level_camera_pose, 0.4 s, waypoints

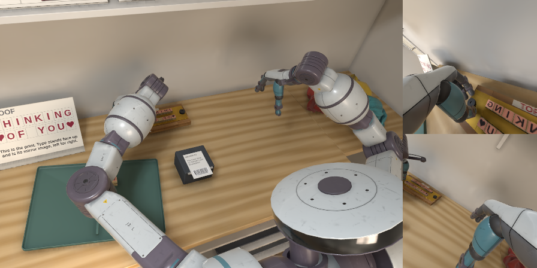R 356 772 950, 0 100 0, -39 0 92, 119, tips 21 -14 152, 30 130 154, 6 130 155. L -193 970 969, 0 100 1, 98 0 -19, 27, tips 21 -35 153, 34 -83 155, 9 -82 155. Base. Camera 1018, 9 72 69, 99 -12 0
R589693487500600500461500592119t500500500i500500500m500500500 L452743492500600501598500481027t500500500i500500500m500500500 B500500500

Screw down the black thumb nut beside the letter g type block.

L452742492498600501600502507022t501500500i499505500m500506500
